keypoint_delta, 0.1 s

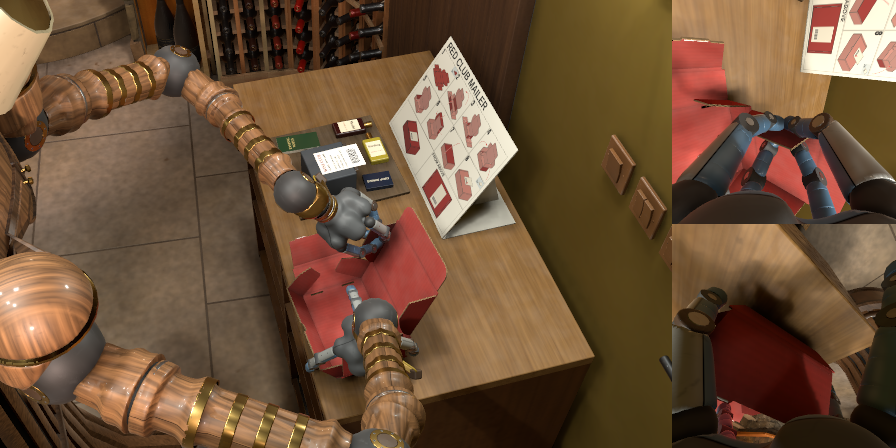R 49 1482 871, -5 96 29, -99 0 -17, 195, tips 0 -110 179, 146 0 157, 0 110 179, -146 0 157. L 84 1372 1110, 60 77 23, 25 -45 86, 3, tips 0 11 178, 12 0 177, 0 -11 178, -11 -1 178. Base. Camera 2329, 0 77 64, 100 0 0

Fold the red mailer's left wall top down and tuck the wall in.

R500500500495500499504500501t500500500i500500500m500499500r499500500 L498501499501500498503496505t499481488i477495484m500529480r527504481 B500500500
